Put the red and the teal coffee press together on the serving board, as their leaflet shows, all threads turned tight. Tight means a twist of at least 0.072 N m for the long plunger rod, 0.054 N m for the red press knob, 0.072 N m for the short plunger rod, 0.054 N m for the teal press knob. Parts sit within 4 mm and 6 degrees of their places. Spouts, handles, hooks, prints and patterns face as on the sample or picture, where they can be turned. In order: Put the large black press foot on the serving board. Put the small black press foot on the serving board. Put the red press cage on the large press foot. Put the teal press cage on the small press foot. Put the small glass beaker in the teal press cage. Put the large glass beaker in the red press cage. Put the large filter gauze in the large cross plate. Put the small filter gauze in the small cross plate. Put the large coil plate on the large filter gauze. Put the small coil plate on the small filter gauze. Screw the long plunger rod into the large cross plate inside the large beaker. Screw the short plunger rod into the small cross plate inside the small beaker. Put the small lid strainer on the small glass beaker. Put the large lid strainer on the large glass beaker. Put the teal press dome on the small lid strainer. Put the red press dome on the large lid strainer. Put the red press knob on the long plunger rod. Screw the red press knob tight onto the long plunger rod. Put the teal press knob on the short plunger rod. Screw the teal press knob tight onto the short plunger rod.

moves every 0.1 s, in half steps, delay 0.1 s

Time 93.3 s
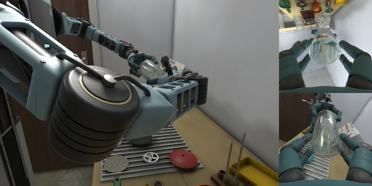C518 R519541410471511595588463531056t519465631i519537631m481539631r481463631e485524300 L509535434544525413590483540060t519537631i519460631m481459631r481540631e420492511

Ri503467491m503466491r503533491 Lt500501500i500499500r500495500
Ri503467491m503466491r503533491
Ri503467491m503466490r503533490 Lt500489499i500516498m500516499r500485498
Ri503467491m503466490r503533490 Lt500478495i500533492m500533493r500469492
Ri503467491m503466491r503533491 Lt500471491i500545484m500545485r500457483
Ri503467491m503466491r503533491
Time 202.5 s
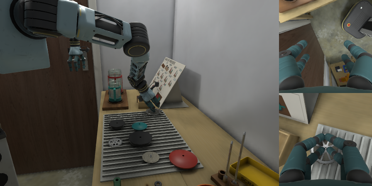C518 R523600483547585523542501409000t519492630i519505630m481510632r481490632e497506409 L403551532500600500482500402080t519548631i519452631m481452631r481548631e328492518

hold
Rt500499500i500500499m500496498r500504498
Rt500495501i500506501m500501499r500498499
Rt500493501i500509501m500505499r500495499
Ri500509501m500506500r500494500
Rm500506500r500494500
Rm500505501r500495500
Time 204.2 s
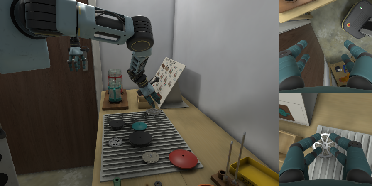C518 R521591480545587520532506405017t519483631i519516631m481519632r481483631e500501406 L403551532500600500482500402080t519548631i519452631m481452631r481548631e328492518

R448482417515574540500m500499500
R450494420511578537500e517496443
R451500422508580536500e513500452
R453502425506580533500e510502459
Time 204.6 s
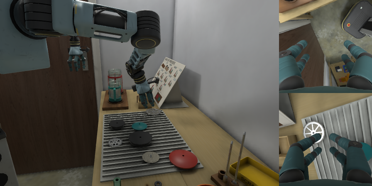C518 R513588466531594512487517402017t519483631i519517631m481518632r481483631e505498394 L403551532500600500482500402080t519548631i519452631m481452631r481548631e328492518

R455502429504582532500
R456502431500582530500
R457504432497584529500
R457504432494584526500
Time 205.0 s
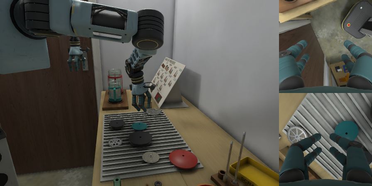C518 R505588454517598502440512421017t519483631i519517631m481518632r481483631e507499386 L403551532500600500482500402080t519548631i519452631m481452631r481548631e328492518

R458504434491584525500
R458502434487584523500
R457502432485584522500
R457502432481584519500e500502470
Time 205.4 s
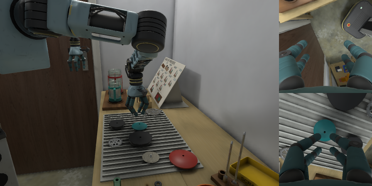C518 R497589442502600493409499460017t519483631i519517631m481518632r481483631e507500379 L403551532500600500482500402080t519548631i519452631m481452631r481548631e328492518

R457504432477582517500e499502473
R456504431474582514500e498504471
R455504429471582513500e497504470
R453504425467580511500e497502470
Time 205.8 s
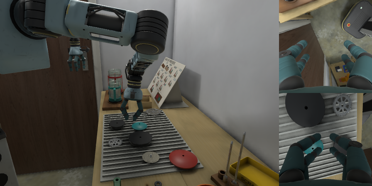C518 R490590430486598483401487509017t519483631i519517631m481518632r481483631e507501373 L403551532500600500482500402080t519548631i519452631m481452631r481548631e328492518

R452504424466580509500
R448504419463578506500
R447504415462574505500
R449502418463562504500
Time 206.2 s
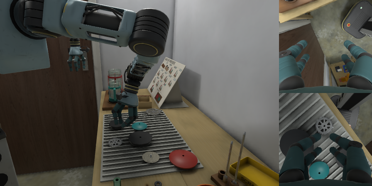C518 R481590417471592474418490556017t519483631i519517631m481518632r481483631e506501367 L403551532500600500482500402080t519548631i519452631m481452631r481548631e328492518

R456502431470550503500
R471502454481530503500
R486500478492514502500
R495500491
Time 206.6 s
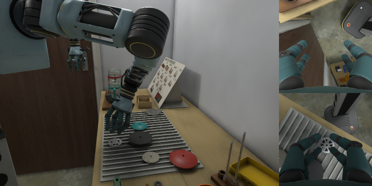C518 R474591406462587469436500577017t519483631i519517631m481518632r481483631e505501360 L403551532500600500482500402080t519548631i519452631m481452631r481548631e328492518

hold
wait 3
R498500501
R496500502
hold
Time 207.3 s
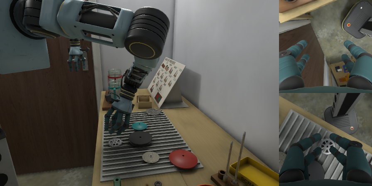C518 R474591406461587469437500578017t519483631i519517631m481518632r481483631e505501359 L403551532500600500482500402080t519548631i519452631m481452631r481548631e328492518

hold
hold
R496508500499506498500
R494516501499512498500
R495522503499512498500
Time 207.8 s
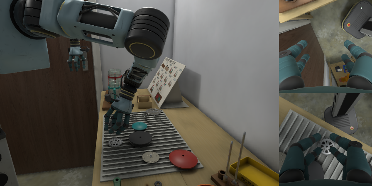C518 R473591406461587469438500578017t519483631i519517631m481518632r481483631e505502360 L403551532500600500482500402080t519548631i519452631m481452631r481548631e328492518

R496524502500510500500
R496530500
R497534499
R497536499
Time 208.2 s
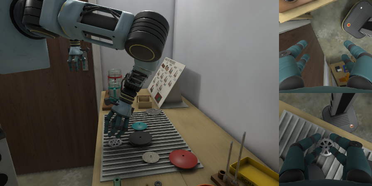C518 R473595407459586471443501582017t519483631i519517631m481518632r481483631e505503361 L403551532500600500482500402080t519548631i519452631m481452631r481548631e328492518

R499534498
R499524498
hold
hold
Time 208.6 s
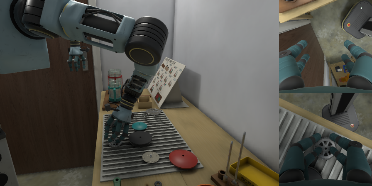C518 R473601407459586471443500582017t519483631i519517631m481518632r481483631e505506363 L403551532500600500482500402080t519548631i519452631m481452631r481548631e328492518

hold
Rt500506500i500494500m500494500r500505500
hold
Rt500506500i500494500r500505500
